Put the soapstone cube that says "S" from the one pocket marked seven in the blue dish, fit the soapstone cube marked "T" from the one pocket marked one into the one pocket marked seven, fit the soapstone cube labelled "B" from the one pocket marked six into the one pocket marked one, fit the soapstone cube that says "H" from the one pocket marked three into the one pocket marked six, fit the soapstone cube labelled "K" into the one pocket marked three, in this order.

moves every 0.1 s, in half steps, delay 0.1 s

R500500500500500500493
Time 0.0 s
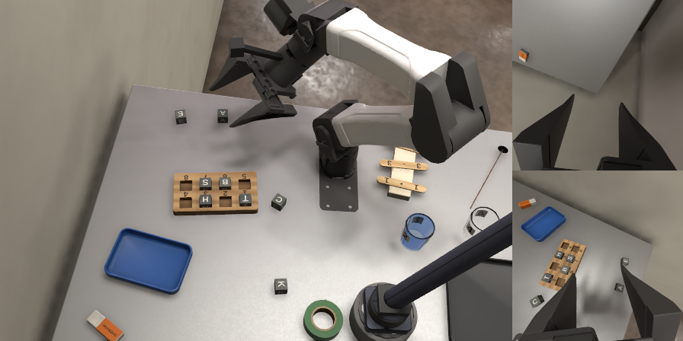C558 R488713413436573477448481583075 L469714256447582522497524403075

R497498499508492502500
R494494497522480506493
R490492494536466512500
R488488491548456517492
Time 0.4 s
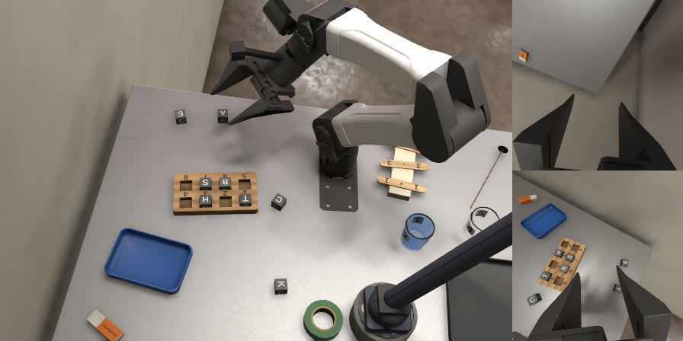C558 R488713412437574477441473576061 L469714256447582522497524403075

R486488487558448518500
R486492483563440518493
R484492479568434519500
R485492476574428523493
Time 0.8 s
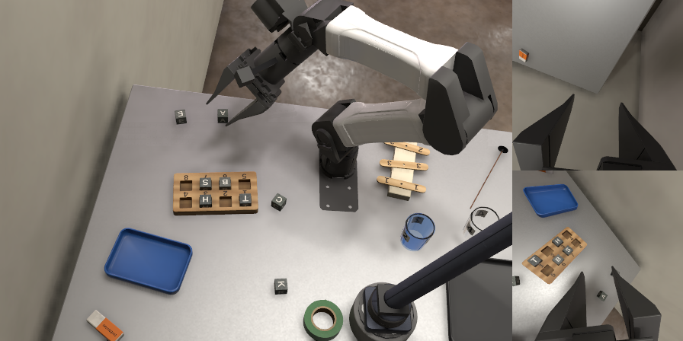C558 R486713408437575481425447539046 L469714256447582522497524403075

R484494475579424523500
R483498473581422522493
R483498473582422521500
R482500471582420521500
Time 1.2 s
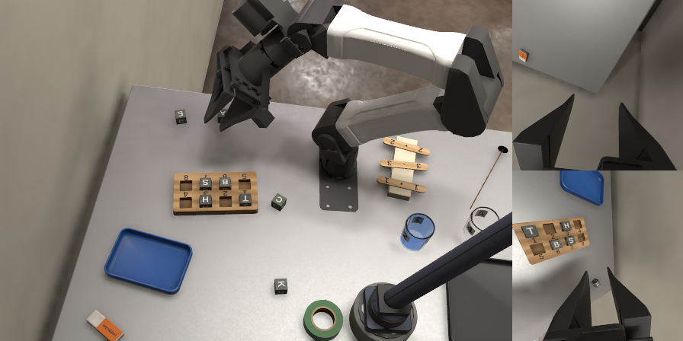C558 R485714403436576486428435476032 L469714256447582522497524403075

R481502470581420519500
R479506470580422517500
R479510470577426515500
R481512470574428514500
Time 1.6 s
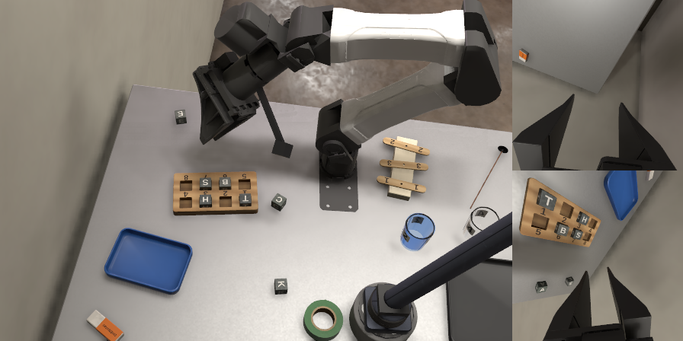C558 R483717398436576491458455421032 L469714256447582522497524403075

R483518470568434510500
R490528474563438506500
R492534477555446504500
R496538480548454503500
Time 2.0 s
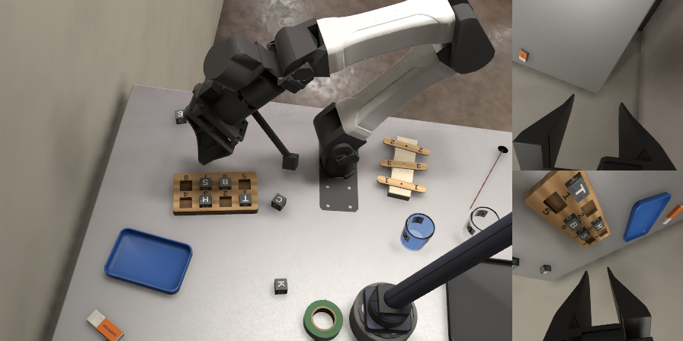C558 R481720393435576495493487401032 L469714256447582522497524403075

R497540483535468501500
R498538485521482500500
R499536489
R500534496503498501500
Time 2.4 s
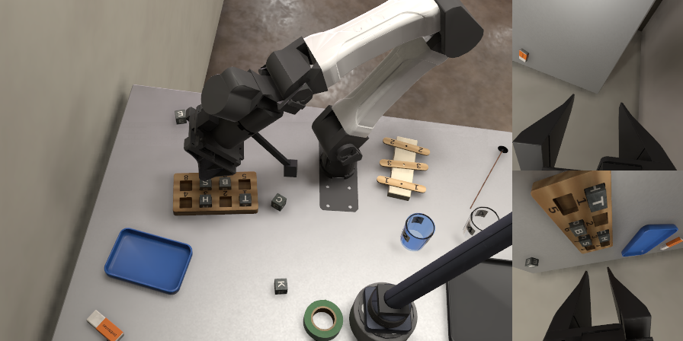C558 R481726391435576497507502400032 L469714256447582522497524403075

R500532500500500500500
R501530502
R502524499
R502516499
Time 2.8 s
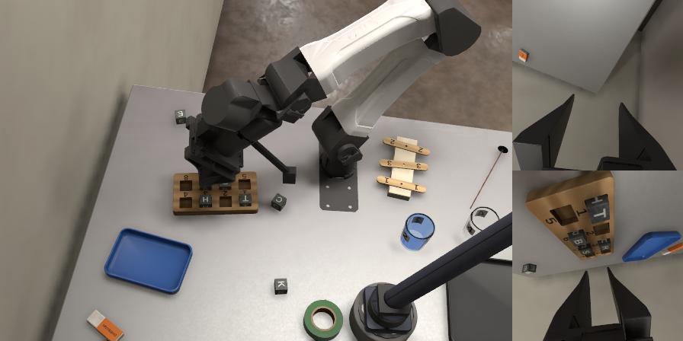C558 R481730390435576497507502400032 L469714256447582522497524403075

hold
hold
R501508502
R501514506501500497500
R504520511503500496500
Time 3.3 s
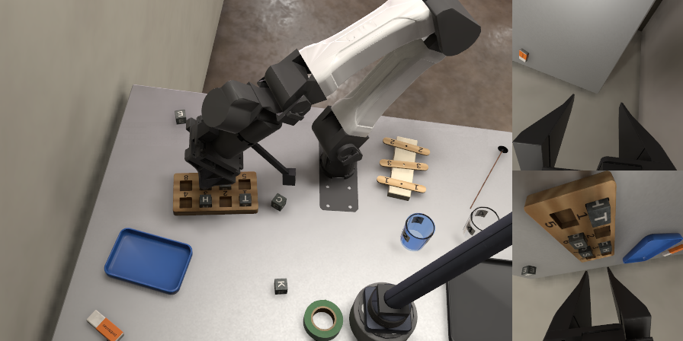C558 R481731391435576497507502400032 L469714256447582522497524403075

R503530519504498495500
R504538523506498494500
R503538519
R504532511
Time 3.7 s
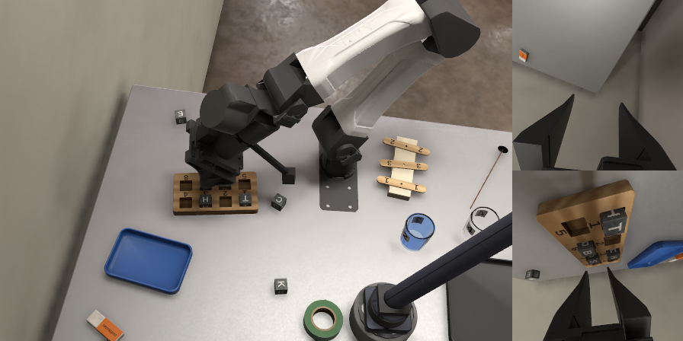C558 R481736394437578499508504400032 L469714256447582522497524403075

R502524503
R501520502
R501518502
R501516502
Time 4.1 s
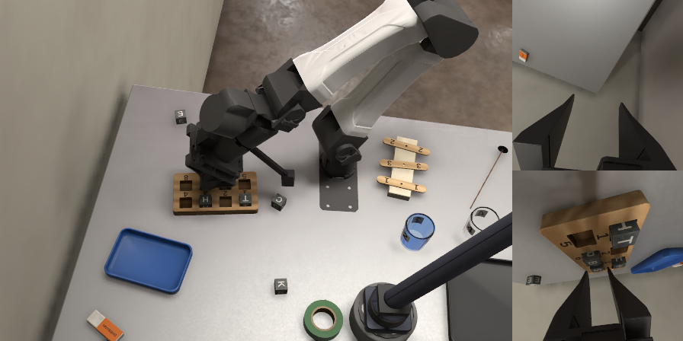C558 R481738394437578499508505400032 L469714256447582522497524403075

hold
hold
hold
R503506501501498497483
hold
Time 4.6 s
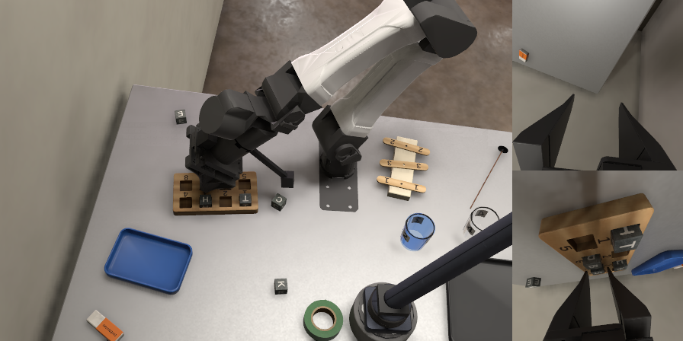C558 R481739394438578499508505400032 L469714256447582522497524403075

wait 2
R501504502500500500500
R498498501500500500495
R495490498499500503500
R495482498
R493474499
R491462500500500504500
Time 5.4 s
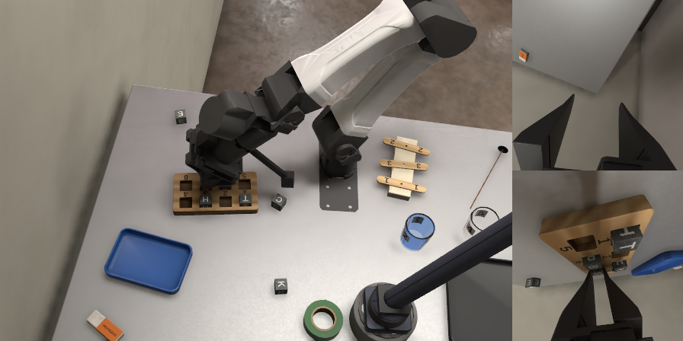C558 R481739394438578499508505400019 L469714256447582522497524403075

R491454500
R490448494500502504500
R488446482
R480456461
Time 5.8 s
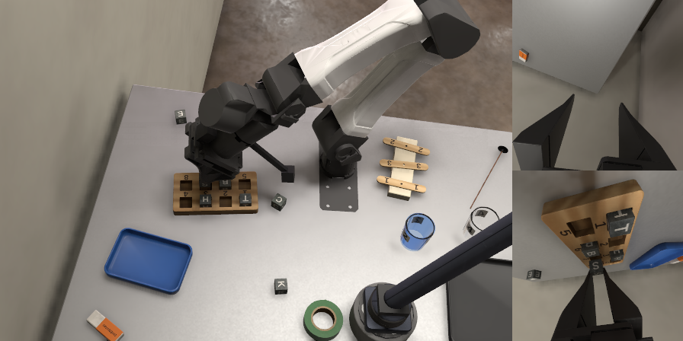C558 R481733394437578499507505400019 L469714255447582522497524403075

R474470437501500502500
R463484417
R456490403501500502500
R450494397500500504500
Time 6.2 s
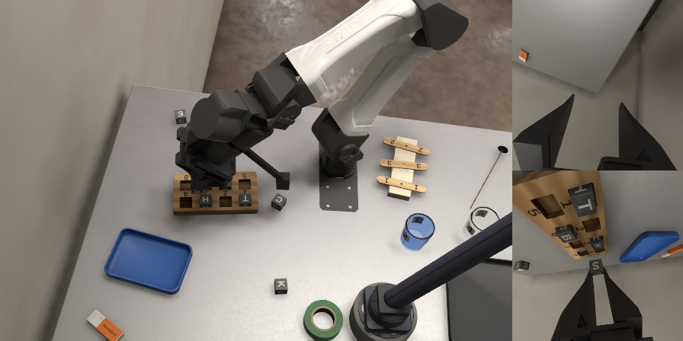C558 R477729384437578499508506400019 L469714256447582522497524403075

R450494393
R454498397500500504500
R457500402
R460508415
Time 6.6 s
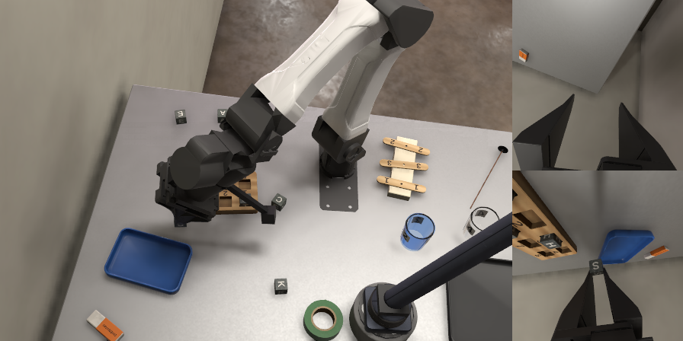C558 R470729368437578500508507401019 L469714256447582522497524403075

R466518430
R477528455497500504500
R491534475499500503500
R494524490499500503500
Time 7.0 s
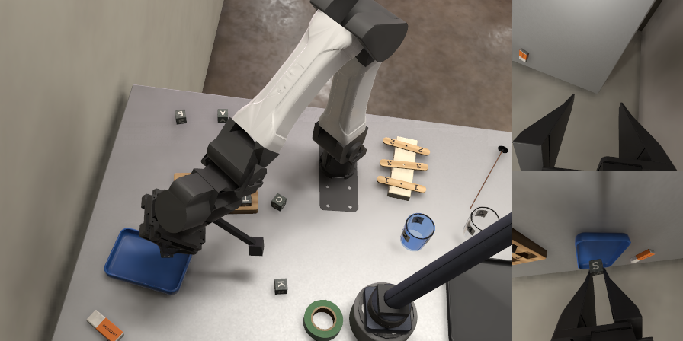C558 R466733358437578500509507401019 L469714256447582522497524403075

hold
hold
hold
R503520501
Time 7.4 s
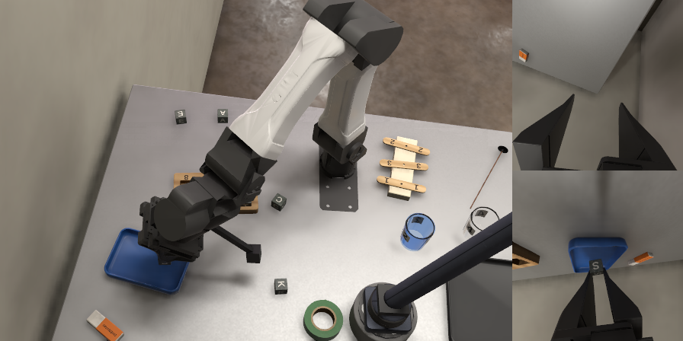C558 R466734357436577499509506401019 L469714255447582522497524403075

R501530502
R501536502
R501532502
R500526500
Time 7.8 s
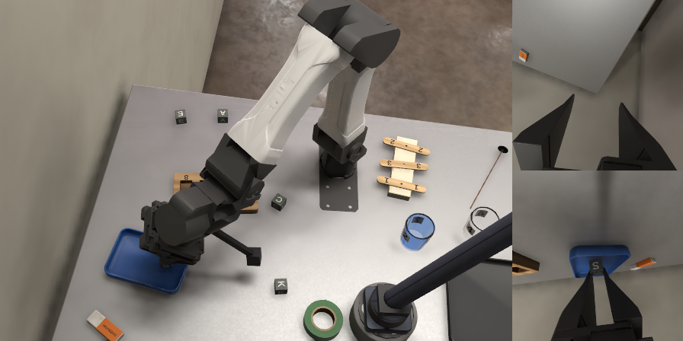C558 R466738357437577500509507401019 L469714255447582522497524403075

R500522500
R500516500
hold
hold
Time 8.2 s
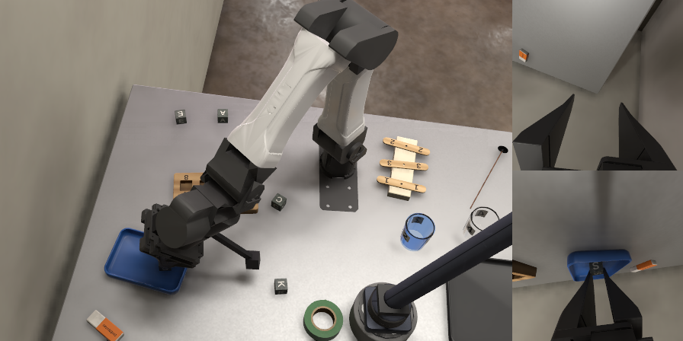C558 R465740357436577499509506401019 L469714256447582522497524403075

R505514504503500498511
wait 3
R504506503502500499500
R499474498498500501500
R499442498
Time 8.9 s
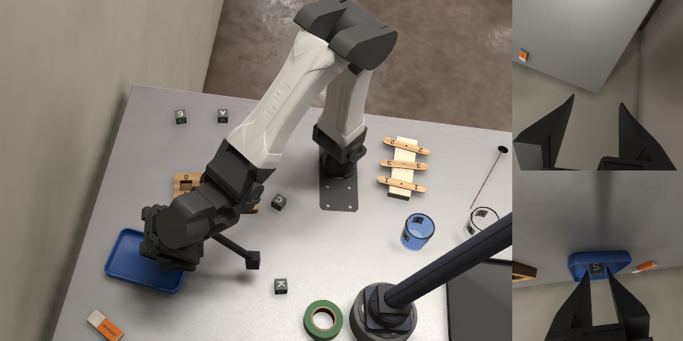C558 R465740357436577499509506401030 L469714256447582522497524403075

R509428509496502493500
R527430524495502482500
R554452548495502466500
R578472571498502451500
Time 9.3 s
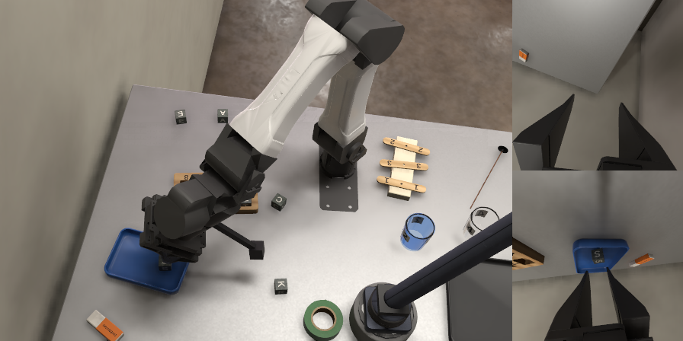C558 R469732360442581499509506401030 L469714256447582522497524403075

R593484581500502443500
R598488583499502441500
R600490582499502441500
R597494579498502444500
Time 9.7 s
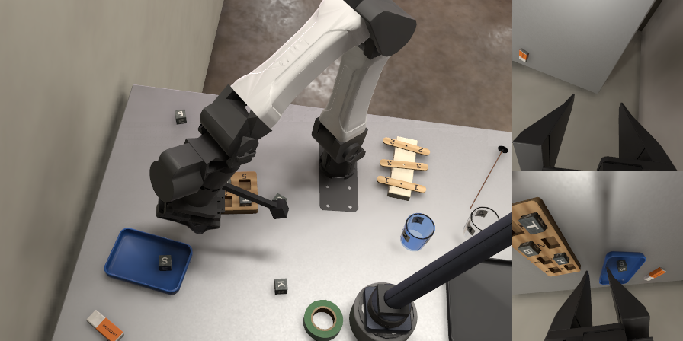C558 R484730374472596501509504400030 L469714256447582522497524403075

R585500567499500448500
R571508554501500456500
R553514537500500468500
R537516525501500477500
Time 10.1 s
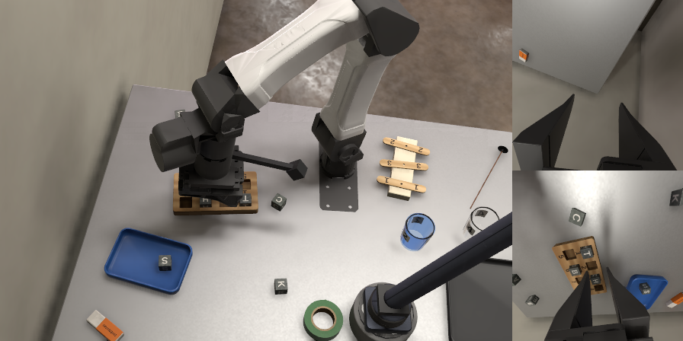C558 R497730384499600501509501400030 L469714256447582522497524403075

R524514514
R514510508
hold
hold
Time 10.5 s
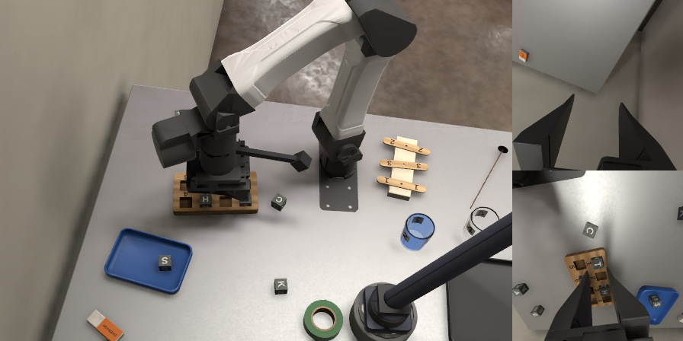C558 R500732387505600501509501400030 L469714255447582522497524403075

R511514499500498496500
R511524496
R510528494
R506528494
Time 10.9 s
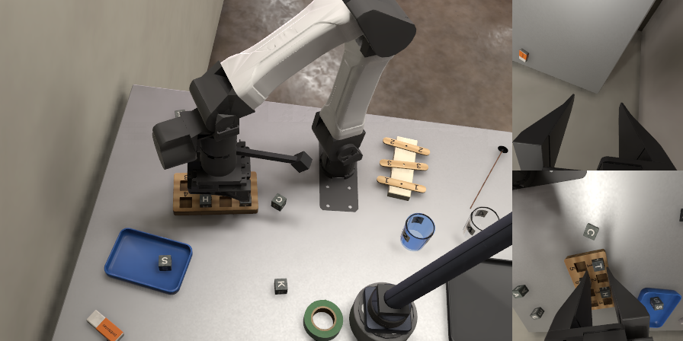C558 R501734387506600502509501400030 L469714256447582522497524403075

R504524495
R504522495
R504518495
R505516497
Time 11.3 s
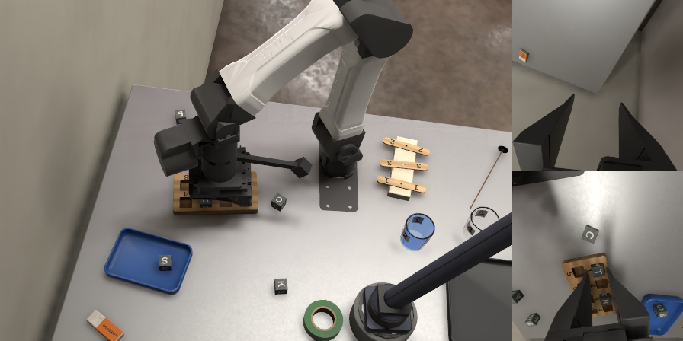C558 R501737386506600502510501400030 L469714256447582522497524403075

hold
hold
hold
R503506498499500498485
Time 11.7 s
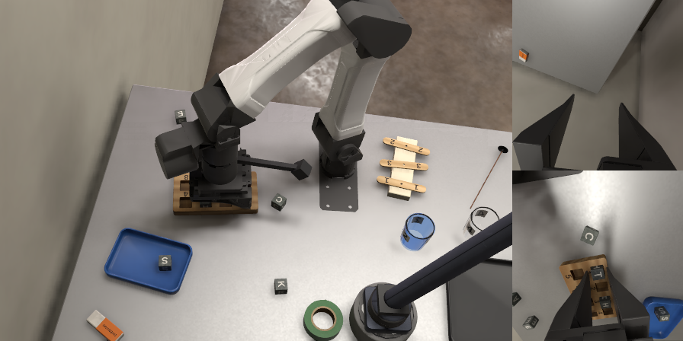C558 R501738386506600502510501400030 L469714256447582522497524403075

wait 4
R500500496499500498495
R497494495498500501500
R494488494
R494480494497500504500
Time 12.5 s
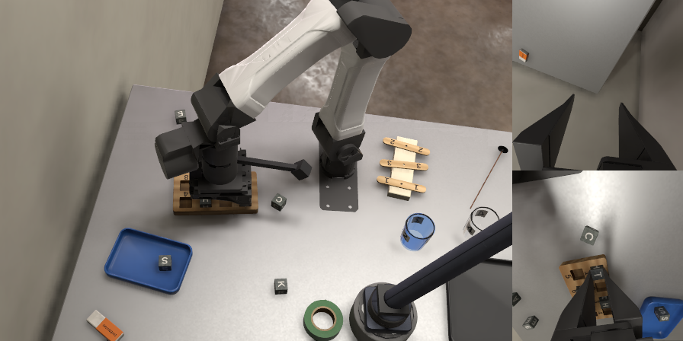C558 R501738386506600502510501400019 L469714256447582522497524403075

R493470492
R493462495
R487458501498500501500
R474460507499500498500
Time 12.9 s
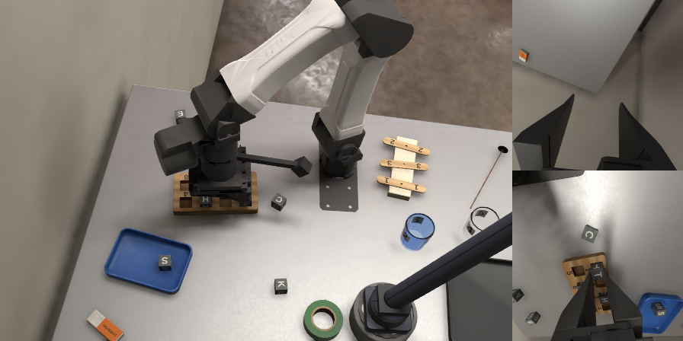C558 R501734386506600502510501400019 L469714256447582522497524403075

R454468516
R435480527497502499500
R423494531
R421504530496500500500
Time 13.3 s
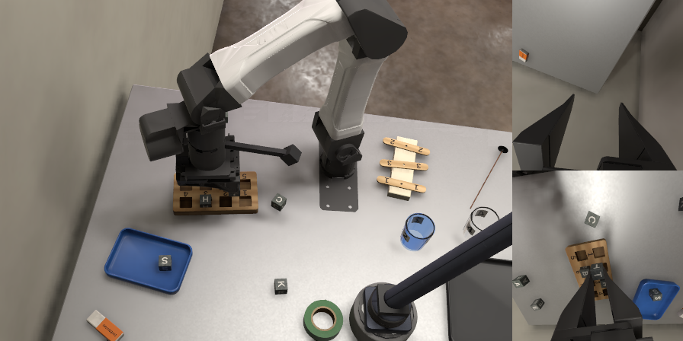C558 R493729389506600501509501400019 L469714255447582522497524403075

R434516525
R452524517
R476528511
R493526504499500498500
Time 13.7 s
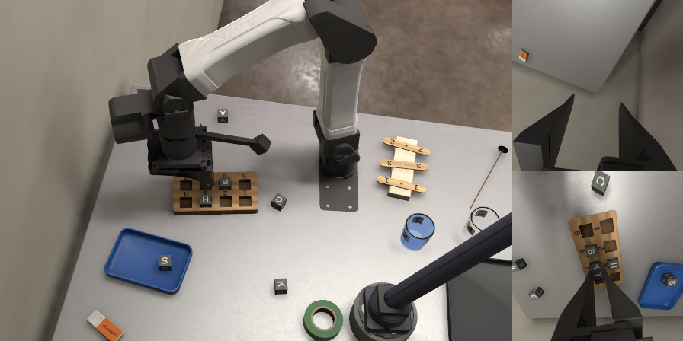C558 R484732393506600500509500400019 L469714255447582522497524403075

R501518502
hold
hold
hold
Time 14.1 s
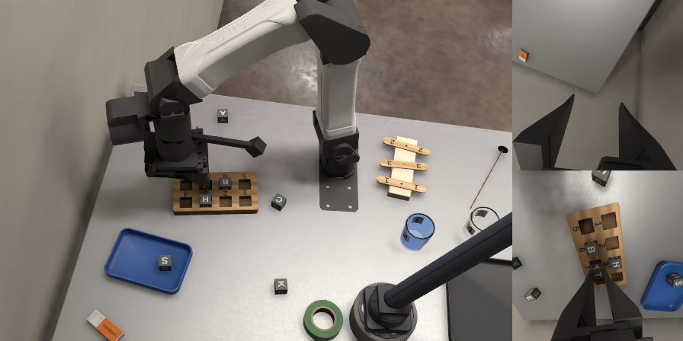C558 R483734393506600500509500400019 L469714255447582522497524403075

R503510505501500497500
R503512510503500496500
R503512510
hold
R503512505
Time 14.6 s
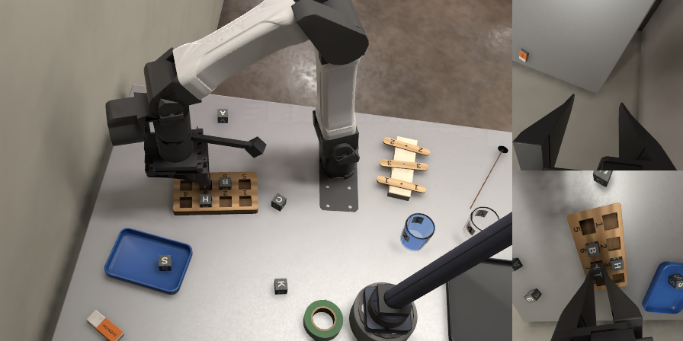C558 R483734394506600501509500400019 L469714255447582522497524403075

R503514505
R503518505
R502520503
R500520504
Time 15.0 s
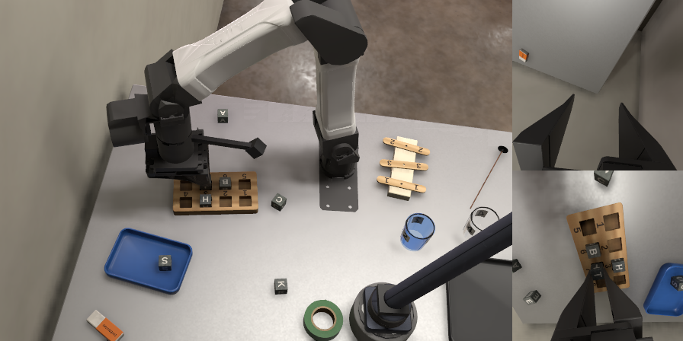C558 R483736394507600501509500400019 L469714255447582522497524403075

R500520504
hold
hold
hold
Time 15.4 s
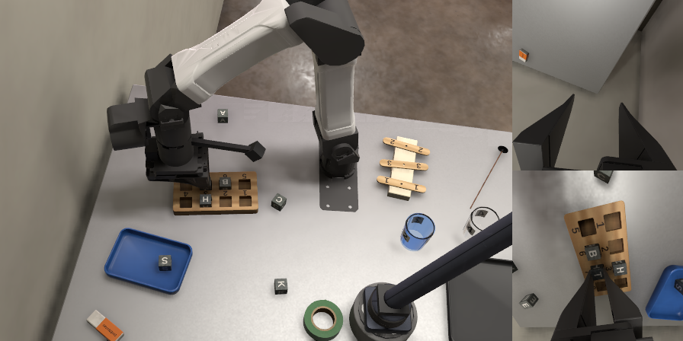C558 R483738394507600501509500400019 L469714256447582522497524403075

R503508505502500499511
hold
hold
hold
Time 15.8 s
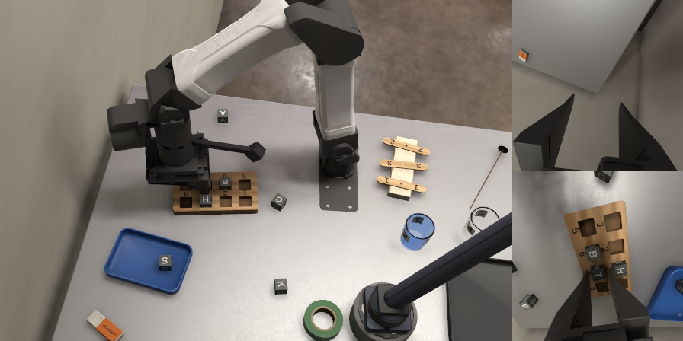C558 R483738394507600501509500400030 L469714256447582522497524403075

R500500504
R495478503501500502500
R496454500500500504500
R511448499500498504500
R531460499500498504500
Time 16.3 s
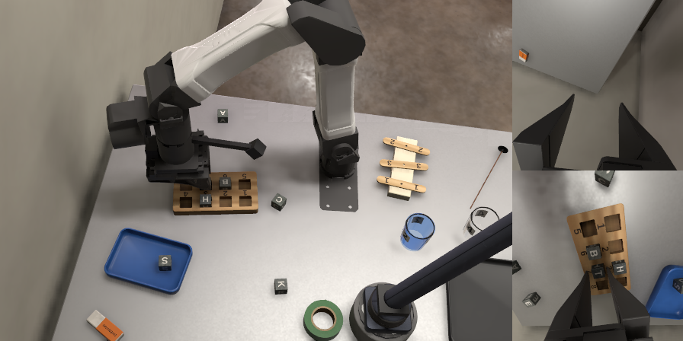C558 R484734394507600501509500400030 L469714256447582522497524403075

R540480498
R542502497500500504500
R537514500
R523516501
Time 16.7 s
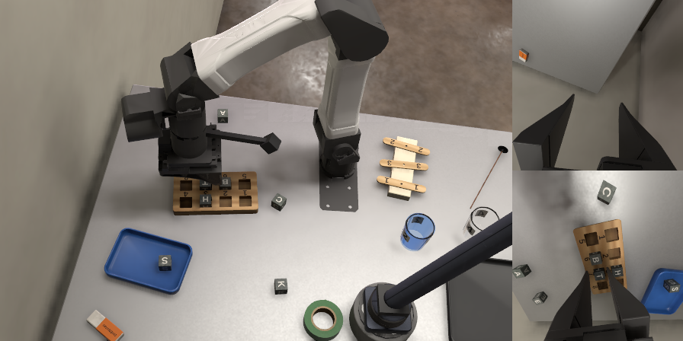C558 R490732394505600501510500400030 L469714256447582522497524403075

R512510500
hold
hold
hold
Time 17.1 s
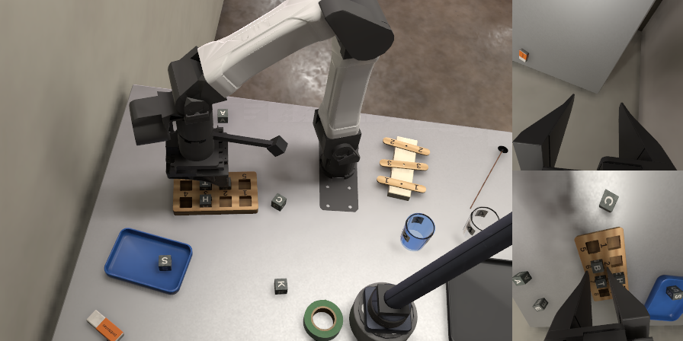C558 R491734394506600501510500400030 L469714256447582522497524403075

R503512501502498499500
R505522502
R505526502
R503526501501498497500
R503520501
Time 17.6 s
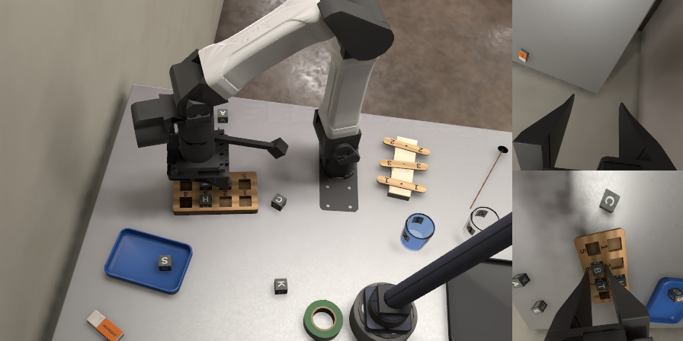C558 R492736394505600501510500400030 L469714255447582522497524403075

R503516501
hold
hold
R503508501502498499500
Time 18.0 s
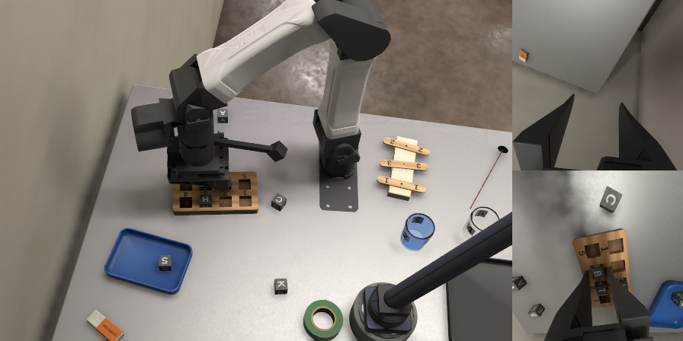C558 R491738394506600501510500401030 L469714255447582522497524403075

hold
R503506501502498499485
hold
R503506501
hold
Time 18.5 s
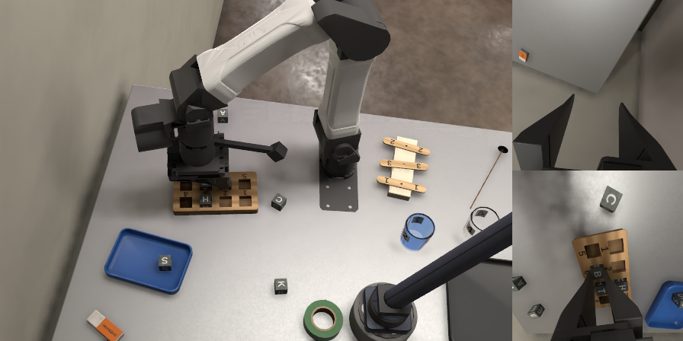C558 R492738394506600501510500401019 L469714256447582522497524403075

hold
R498500501500498500495
R495494498501498502500
R495486498
R492478498500498504500
R490470499
R494462497
R501456490500500504500
